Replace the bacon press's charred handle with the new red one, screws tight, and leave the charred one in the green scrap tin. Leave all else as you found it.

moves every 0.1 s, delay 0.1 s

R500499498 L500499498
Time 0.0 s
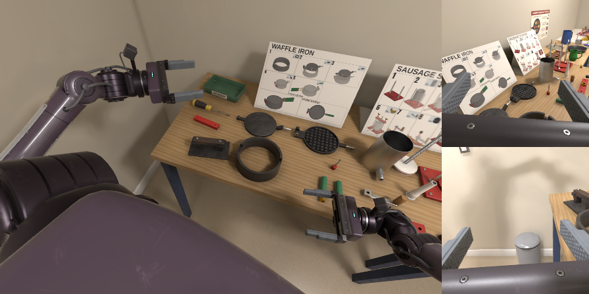C554 R560641300402507520520505598110e615575224 L486583371596507525525510404110e395585279

B502501504
B508503513
R500500500 B517505525
B526508537
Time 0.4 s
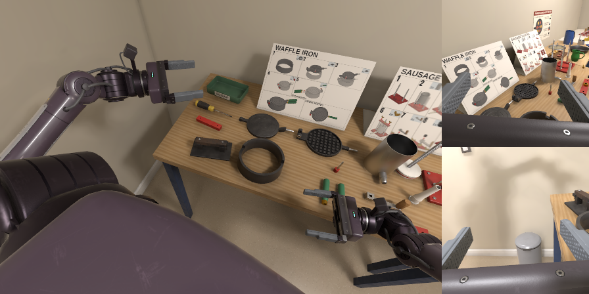C553 R560641300402507520520505598110e615575223 L486582372596507525525510404110e395585281

B533511548
B538514557
B543515565
B546517571
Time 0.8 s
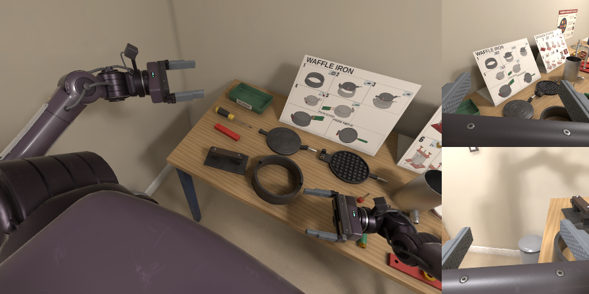C553 R560641300402507520520505598110e613575219 L486583372596507525525510404110e395585280

B548518574
B548518574
B548518573
B546517569
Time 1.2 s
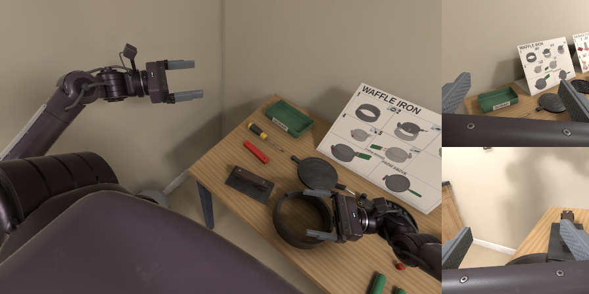C554 R560641300402507520520505598110e614575224 L485583371596507525525510404110e394585279

B542515564
B537513556
B531511547
B524508536
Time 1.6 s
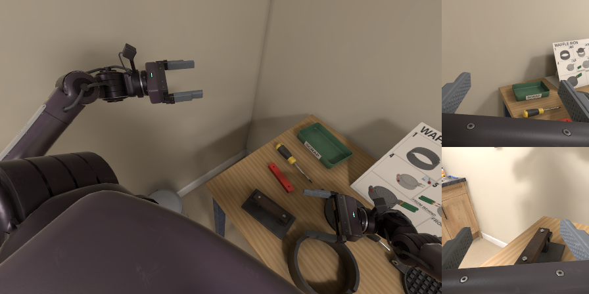C554 R559641299402507520520505598110e614575219 L485583371596507525525510404110e395585278

B515505524
B507502512
hold
hold
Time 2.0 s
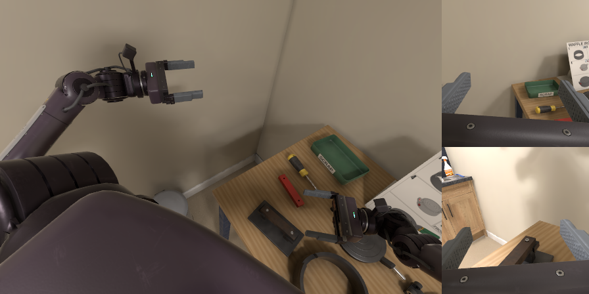C554 R560641299402507520520505598110e615574222 L485583370596507525525510404110e395585277

hold
hold
hold
hold
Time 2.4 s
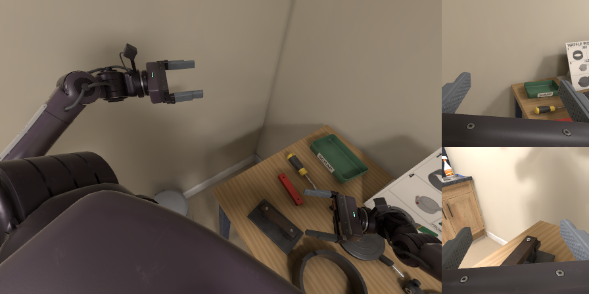C553 R560641300402507520520505598110e615575224 L486583371596507525525510404110e395585279

hold
hold
hold
R503498505499503498460 L508501495500504502460
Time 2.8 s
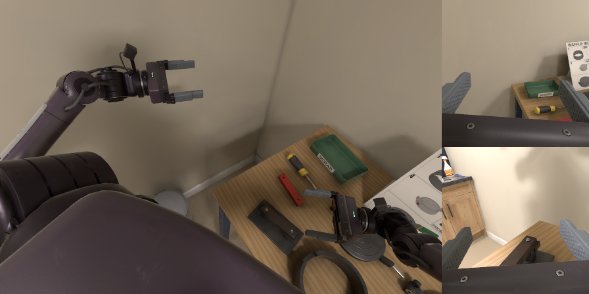C554 R560641300402507520520505598110e615575224 L486583371596507525525510404110e395585279

R506498513497507495460 L517504491500508504460
R510497521495510493460 L526507488500511506460
R512496525495513492500 L532508485500514507500
R513495526494514491465 L534508483500516508460
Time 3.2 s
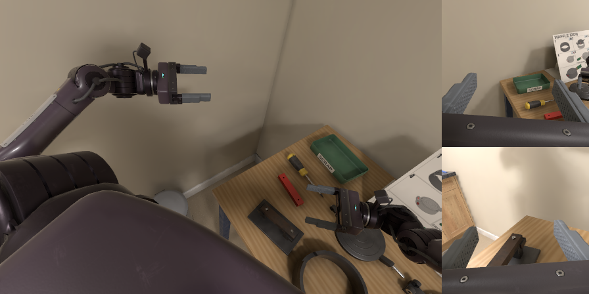C554 R563640307406516530532508594088e616571224 L494585368598514512511511401087e394581285

R513495526494514490500 L534509482500516508500
R514495527494514490500 L533509482500516508500
R514495526494513491500 L532508483499515508500
R512495522495512492500 L527507486500513507500
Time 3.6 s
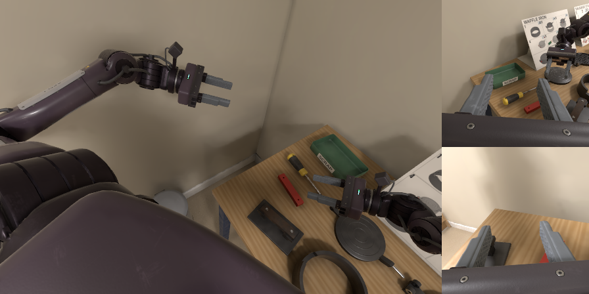C554 R569638319418532547552511585060e618564224 L509590361596525488485510402054e395570302

R510496517496510493500 L522506488500511506500
R509497515496509494500 L518505490500509505500e521431532
R510496518496510493500 L519505488500510506500e534429533
R512495521495512492500 L525507483500513507500e545446534
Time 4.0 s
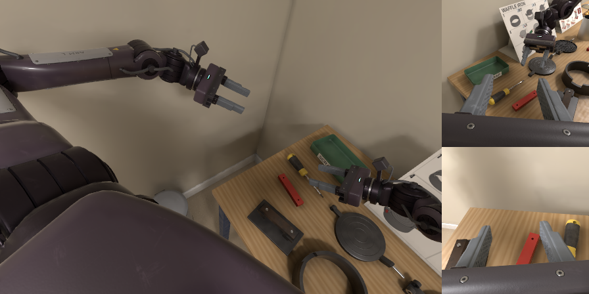C554 R574637329432545557567509573060e619557226 L520593356588536470465507406054e406538320

R513495523494513491500 L530508482500515506500e549467532
R514495525494513491500 L531509483499515507500
R514494526494514491500 L527507485499513506500
R514495524494514490500 L520504488500510504500
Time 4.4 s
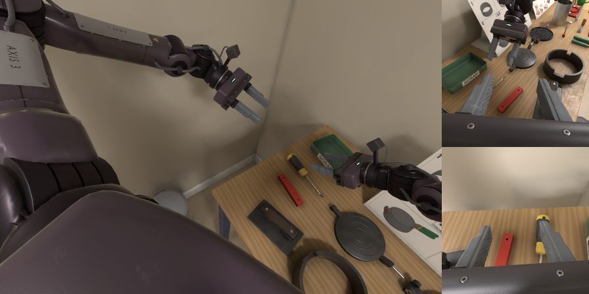C554 R579636339448557563580507560060e617553229 L532597350577543453447502415054e421528330

R512494519495512491500 L510501492501506503500
R509495514497509494500 L502500495
R505497507498505496500
R502498502
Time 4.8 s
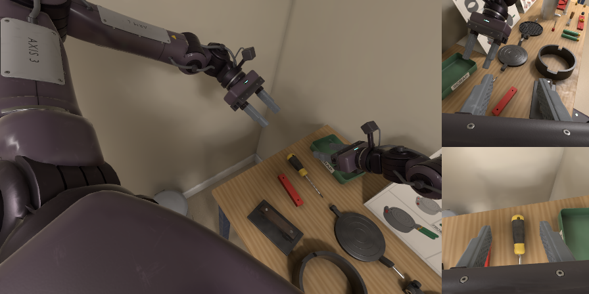C554 R584634348466567566589500545060e615548235 L536598347571546447441500420054e430526334

hold
L501499499
hold
hold
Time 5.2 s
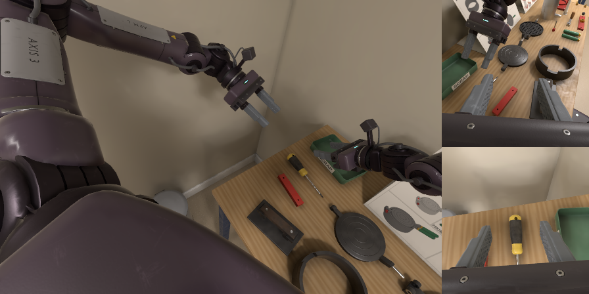C554 R584634348467567566589500545060e614548236 L536598348572546447441500419054e430526334

hold
R499498496 L498498497
hold
hold
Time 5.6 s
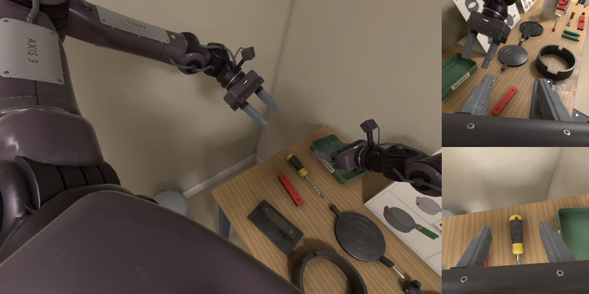C554 R584634347467567566589500545060e615548235 L535598347572546447441500419054e430526333

hold
hold
R500501499 L500501498
R500507498e498509503 L500507498e502511502
R500515498e499517503 L500515498e502519502
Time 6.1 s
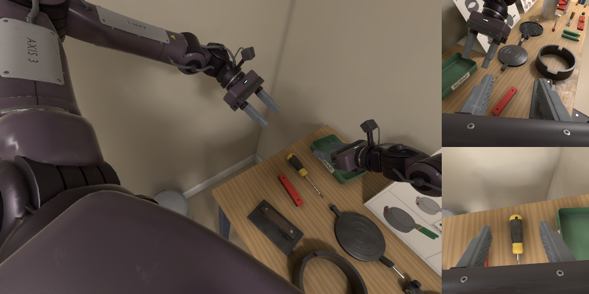C554 R584634348466567566589500545060e615548235 L535598347572546447441500419054e430526334

R500522498e498523503 L500521498e504522502
R500524499e498525504 L500524499e505523503
R500520498e499522503 L500520499e504521502
R500518498e499521502 L500518498e503521502
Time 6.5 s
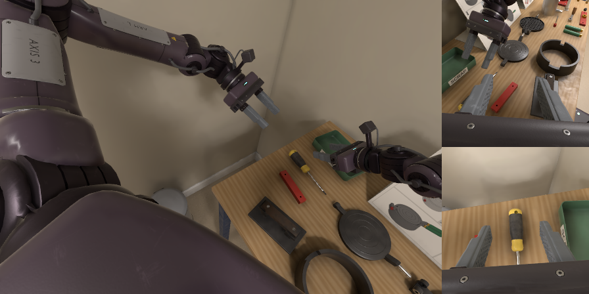C554 R583636347466567566589500545060e614550236 L535600347572546447441500419054e430528334

R500516498e499520502 L499516497e503520501
R500518498e499521502 L499518498e503521501
R501516498e499520502 L500516498e502522501
R501510499e499515501 L500510498e501517501
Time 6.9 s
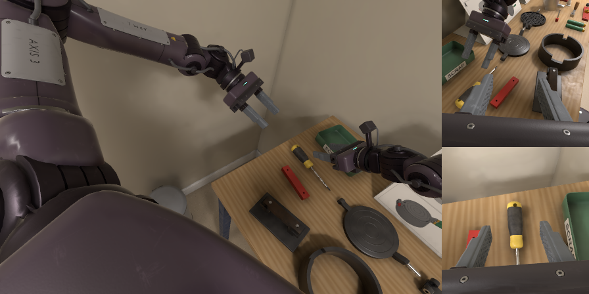C554 R584635348467567566589500545060e615548236 L535599347572546447441500419054e430527334

R500502499e499507502 Le502507501
Re499501504 L500499498
L500499498500500500500
hold
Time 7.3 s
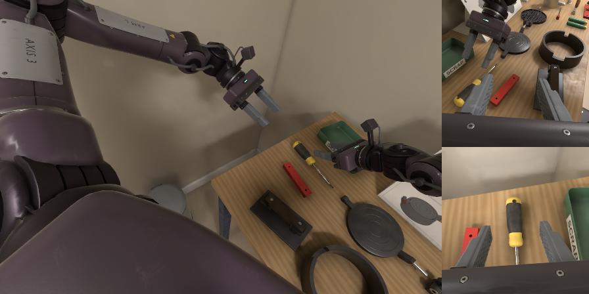C554 R584633347466567566589500545060e615547235 L535598347572546447441500419054e429526333

hold
R499510501500500500485
R496521503
R494529504
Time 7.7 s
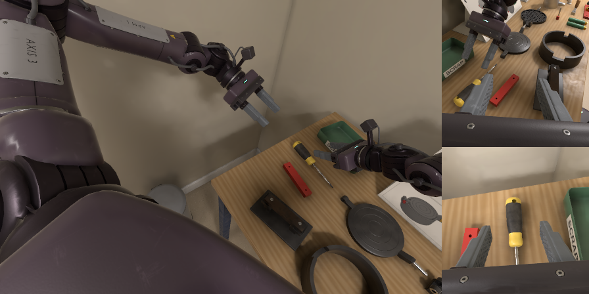C554 R583636348466567566589500546060e613550238 L536598347572546447441500419054e430527334

R495532505
R496531504
R498526502
R499520500
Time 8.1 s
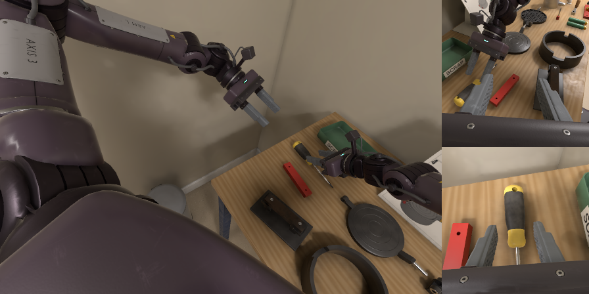C554 R581649351466567566589500546045e610557241 L536598347572546447441500419054e430526333

R499517499
R499509499
R500502499
hold
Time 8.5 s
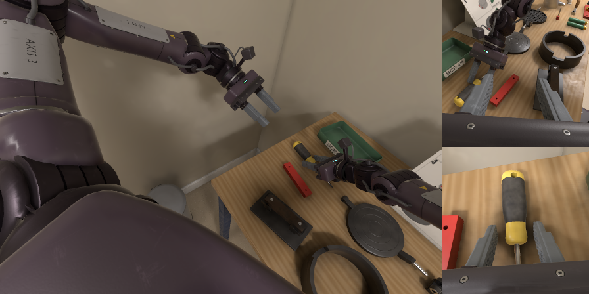C554 R581656351466567566589500545045e608563243 L536598347572546447441500419054e430526333

R500499498500500501460
R500499498500500501460
R501499499501500500460
hold
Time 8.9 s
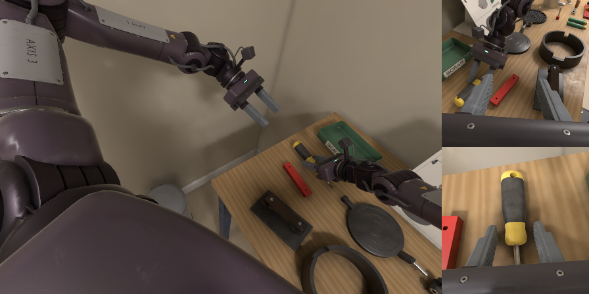C554 R581656351466567566589501545038e608563243 L536598347572546447441500419054e430526333

R500500498500500500469
hold
hold
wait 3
R500489498
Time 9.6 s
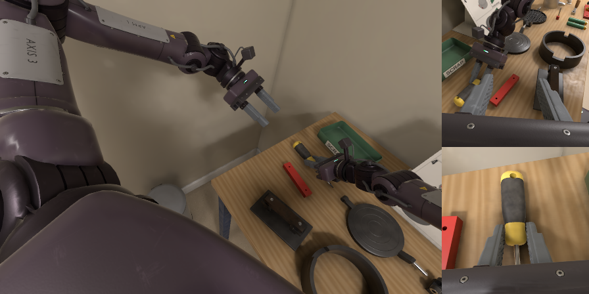C554 R581656351466567566589500545027e608563243 L536598347572546447441500419054e430526334

R500476498
R499461496502498501500
R495455490503496503500
R491455483506492505500
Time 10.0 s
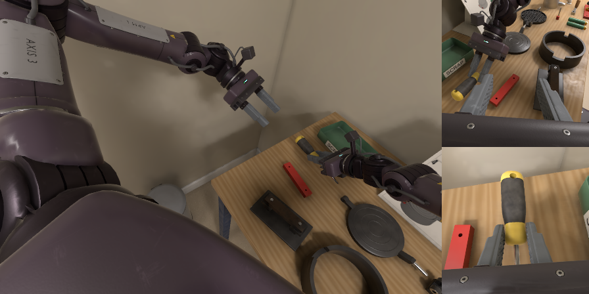C554 R580644350464565567588501547027e611557240 L536598347572546447441500419054e430526333

R487458477508489507500
R486461474509488508500e512487477
R485462474509487508500e510490477 L501499497
R485462474509487508500e509494477 L506496493
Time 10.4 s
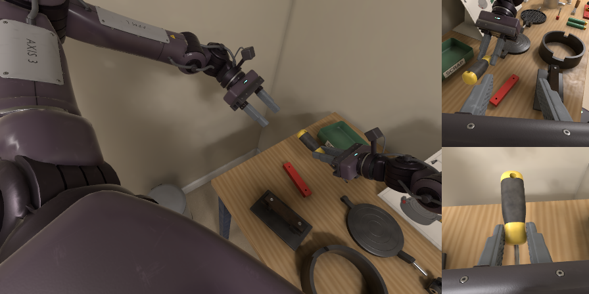C554 R574625339445552566578503562027e619549227 L536598347572546447441500419054e430527334

R485462474509487507500 L513492488
R485462474510487507500 L521488482
R487465474509488508500 L525487479500501500500
R490472479507490506500 L522489481
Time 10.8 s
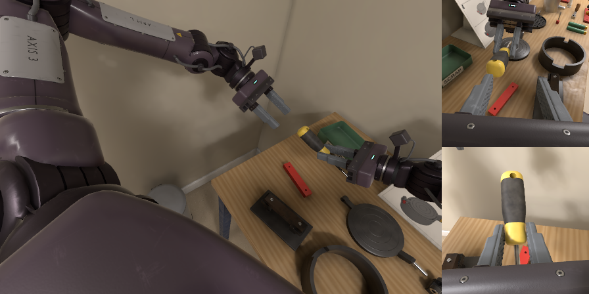C554 R568611330431538561567501575027e621546218 L543594342572546447441500420054e432525334

R493480486505493504500 L515492487
R495489493 L507495493
R498497497
hold
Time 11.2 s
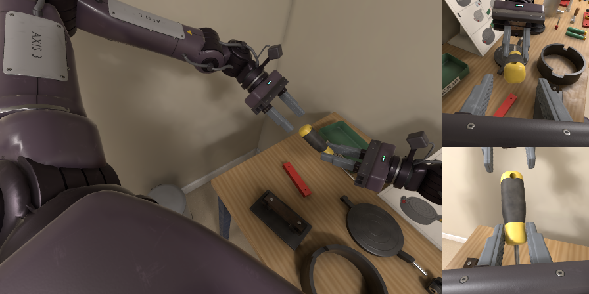C554 R565604325424531557560500580027e622545213 L548592338571546446440500420054e435524335

L499499499
hold
hold
R500499499
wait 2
R500500499 L508505493
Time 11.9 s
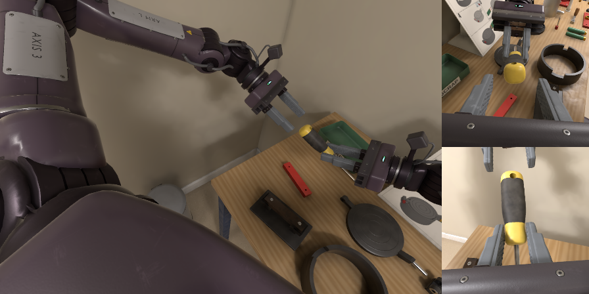C554 R566604325424531557560500580027e622545213 L548592338571546447440500420054e435524335

L518510486
L524514481
L526515480500500501500
L523514481
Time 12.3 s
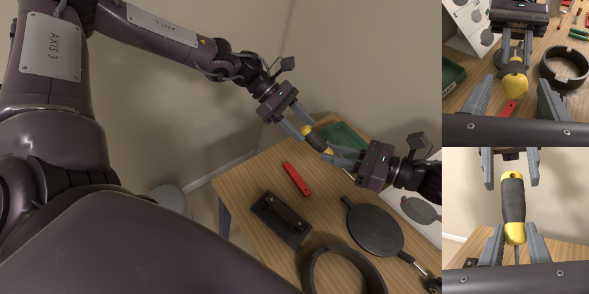C554 R566604325424531557560500580027e622546214 L556597332571546446440500420054e441525337

L517511485
L508505491
hold
hold
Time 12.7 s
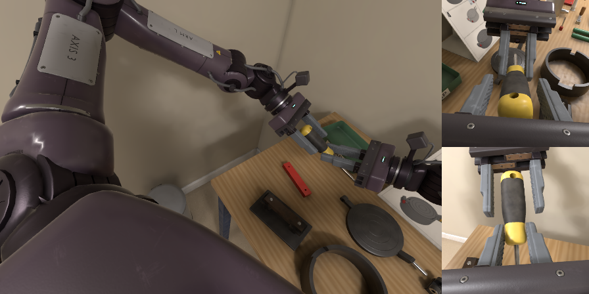C554 R566604325424531557560500580027e622546213 L562601327571546446440499420054e448526339

L499499499500500500460
L500500499500500500460
L500500499500500500460
hold
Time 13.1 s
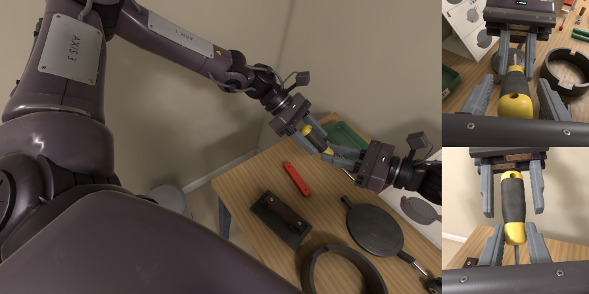C554 R566604325424531557560500580027e622545213 L563601327571546446440499420054e449527339

hold
L499499499500500500461
hold
L499499499
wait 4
B498499505
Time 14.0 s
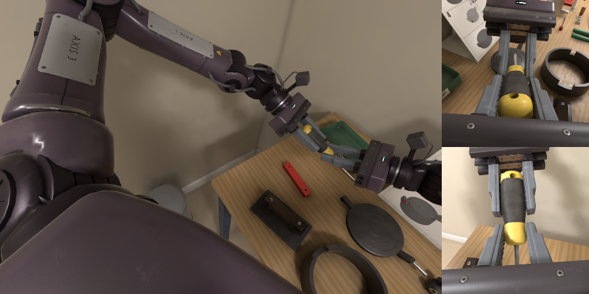C554 R566604325424531557560500580027e622546213 L563601327571546446440499420032e449527339

B493495519
B487489537
B482485549
R498497496 L498498496501500499500 B481485551
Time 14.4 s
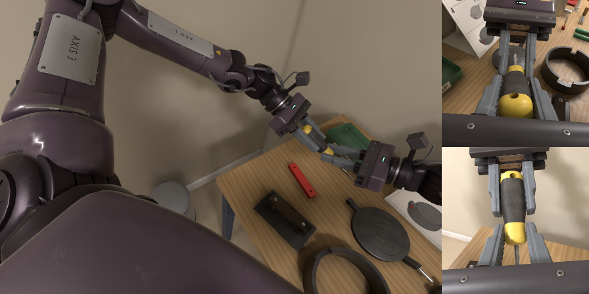C554 R565604324424531557560501580027e622545212 L562601326571546446440499420032e448526338

B484487543
R501500500500499501500 B490492527
hold
hold
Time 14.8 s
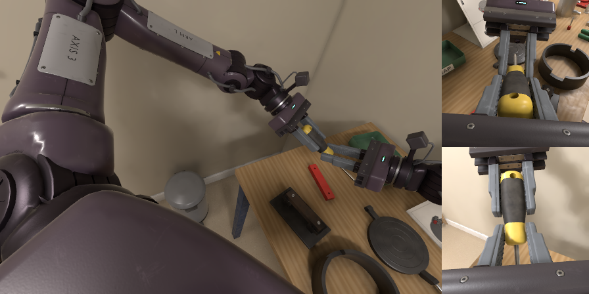C553 R566604326424531557560499580027e623546215 L563600328571546447440500420032e450527341

L500500501500501500500
hold
hold
hold
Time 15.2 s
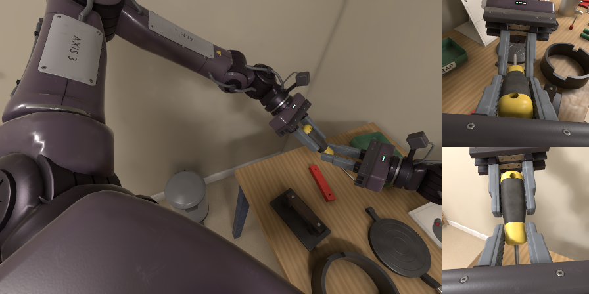C554 R566604325424531557560500580027e622546213 L563601327571546447440499420032e448526338

hold
hold
R500500500500500500522 L500500500500500500500
hold
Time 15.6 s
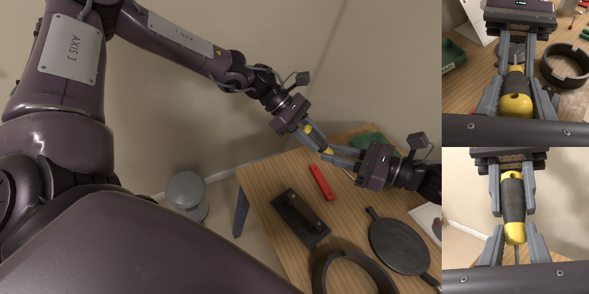C554 R566604325424531557560500580027e622546214 L563601327571546447440499420032e449527339

hold
hold
hold
hold
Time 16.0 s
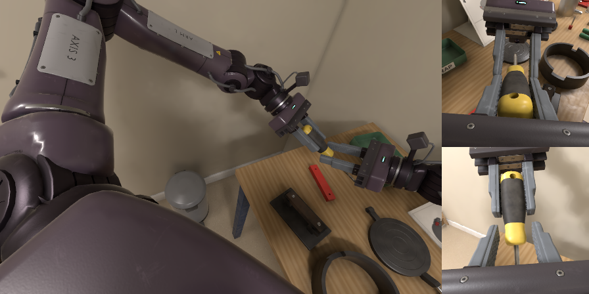C554 R566604325424531557560500580048e622546214 L563601327571546447440499420032e449526339

R500499499
R506493494
R513485488500500500465 L498498499
R517480482499503500500 L490495500500497499500
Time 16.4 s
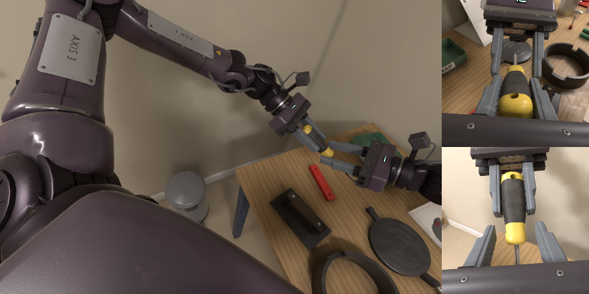C554 R567603324424531557560500580049e622545212 L563601327571546447440499420032e449526339

R517481478498507500500 L479491503499493498500
R507492481497512499500 L466486507499488497500e458493488
R494506487495515499500 L455482510499485496500e445495480
R488514491494517500500 L453481509498483495500e436509474
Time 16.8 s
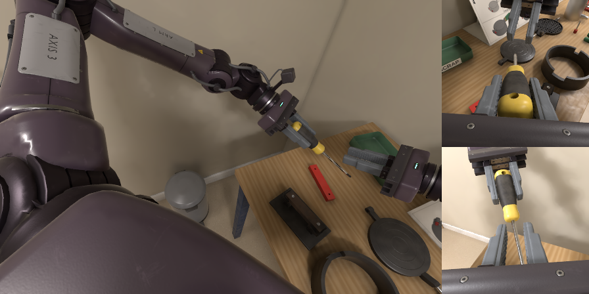C554 R573597316430533564568502573014e622542199 L554598329577544454449500414032e436525336

R488516492494517500500 L458483507498483496500e432527468
R491513493496514499500 L471488503498486497500e449532472
R494509494497510499500 L485493498499490498500e469529480
R497507495497508500500 L493496497500492499500e477530484
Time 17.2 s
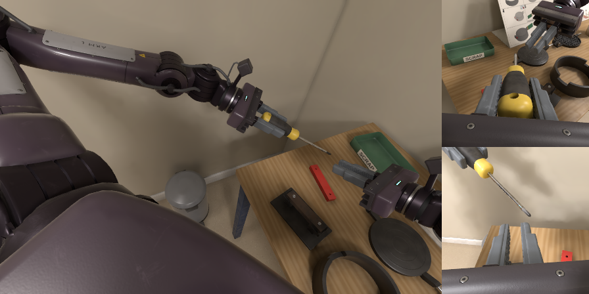C554 R569603313449539577585507553014e624544193 L537590332589537475473500404032e407537321

R497508495497508500500 L493496498500492499500
R495508494498509500500 L495496494499491498500e482568476
R491510492497512499500e500510499 L502497484499488498500e490557479
R489513490495515499500e500512501 L509498478500485499500
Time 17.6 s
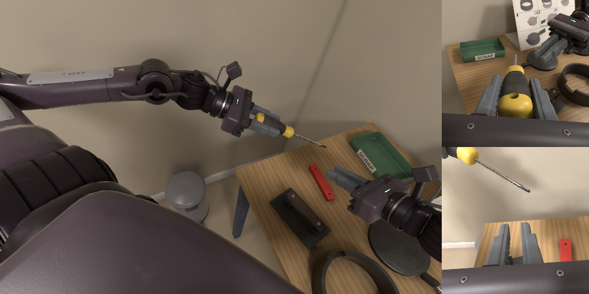C554 R567607311458542580590509543014e623545192 L535589331592536486485500401032e399557313

R492512491496514500500 L513500479500486501500e502507502
R495510493497511500500 L515502483500488502500e510513508
R495509494497510499500 L516504485500490502500e516531506
R492510493496512499500 L516505484498491505500e529551506
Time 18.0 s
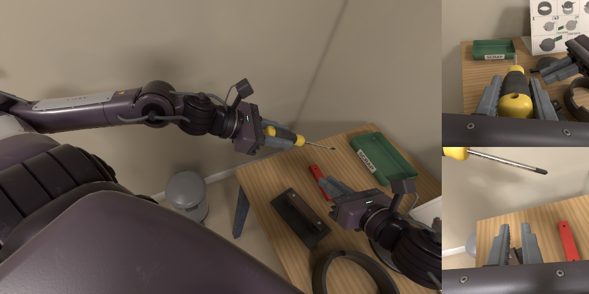C553 R564612309475547584597510523014e623549194 L541590324593537505506500400032e401566313

R491512491495514500500 L515506483497492510500e547559511
R490513489495515500500 L513506485498495514500e559542524
R490514489496516499500 L510505490498497516500
R491515489495516499500 L507505495497498517500
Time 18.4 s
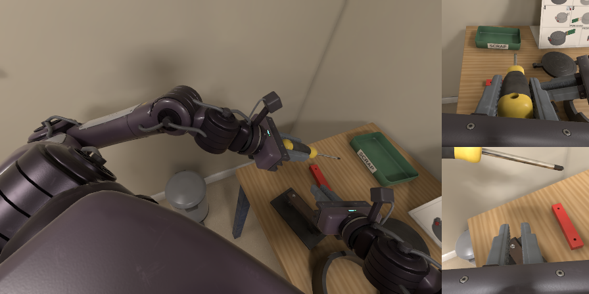C553 R560617305492554584599510503014e624552200 L548593317586549514517499401032e419587318

R490515488495516499500 L504505497497499517500e559486534
R490514488495516499500 L503504497497500517500e549468533
R490513488495515499500 L502503496497500516500e536451532
R491512488496515499500 L501502497498499515500e527443527
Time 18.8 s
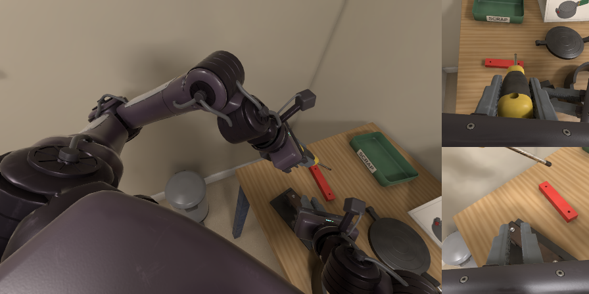C554 R555624300515561578596508475014e620564215 L550596315568572512519499402032e446575336

R490513487496515499500 L501503497497499515500e525442519
R489515487495516499500e483534519 L502503496496499516500e528442513
R489516487495517500500e479539515 L503503497497499518500e532445507
R489515486495518500500e477536516 L503503497497500518500e534449501
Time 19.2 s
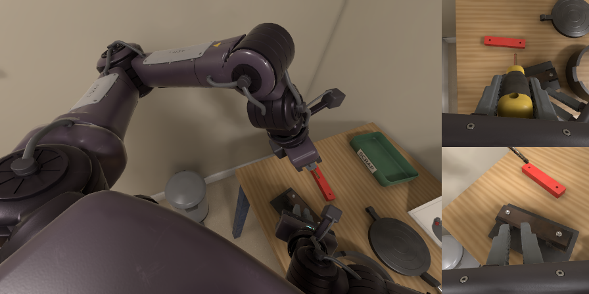C554 R552630295531565569589505455014e615573223 L551598314551585509521498402032e455556342

R490513487495515499500e478529514 L503503495496500518500e533455496
R492510489496511499500e483520510 L502502495496499518500e534460492
R495506493498507500500 L502502496497499518500e535464488
L502502496497500517500e535467484
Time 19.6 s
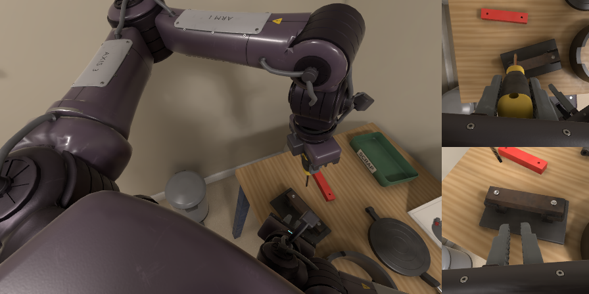C554 R547636290546569555576500435014e605586230 L552600313522598504522499402032e474531339

R499500498500501500500 L502502495497500515500e531473484
L502501496498499511500e525481486
L500500498499499507500e516489490
R499499500 L499499499
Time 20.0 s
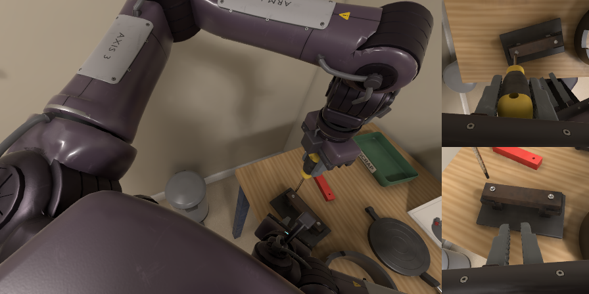C554 R547637290547570554575500434014e604587231 L553601311501600500523500403032e484522334

hold
hold
hold
hold
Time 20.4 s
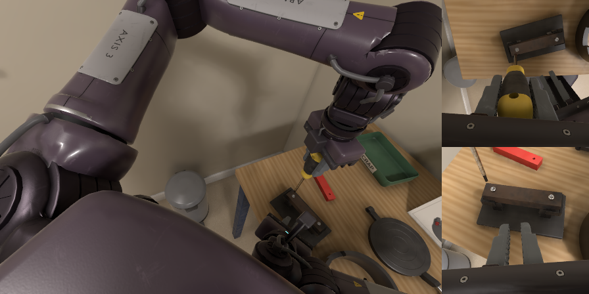C554 R547636290547570554575500434014e605586231 L553601311500600500523500403032e484522333

hold
L499500500
hold
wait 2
L502502498500508500500e504494496
